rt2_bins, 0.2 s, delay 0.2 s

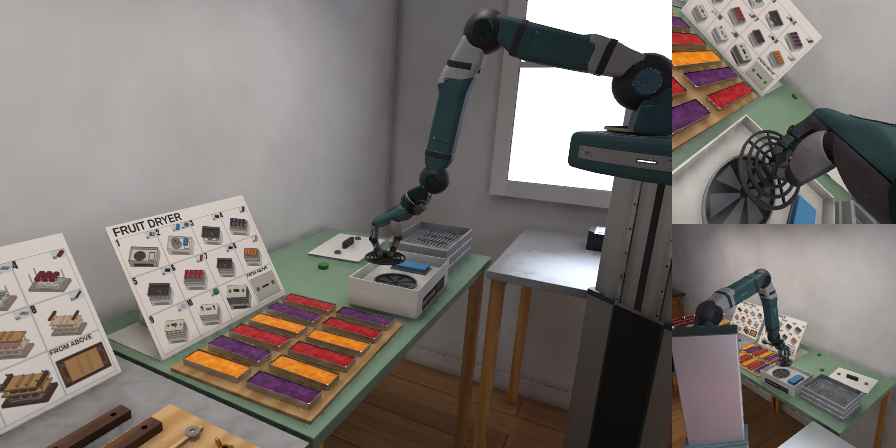R 433 -380 136, 1 0 -100, 67 -74 1, 10, tips 15 32 124, 23 56 126, 6 59 125. Base. Camera 1041 733 548, -37 -89 -26, -92 38 2

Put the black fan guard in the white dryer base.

0 123 133 125 127 127 126 255 128 128 128 128 128 128 128 128 128 128 128 128
